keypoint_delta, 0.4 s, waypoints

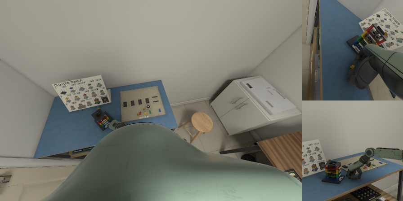R -312 935 270, 3 100 9, -87 -2 50, 5, tips 23 38 128, 24 70 131, 8 54 79, -14 50 70. Base. Camera 941, 0 85 53, 100 0 0

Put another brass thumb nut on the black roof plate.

R485507471529483566537483561t500503499i501497499m500500500r500501499 B500500500
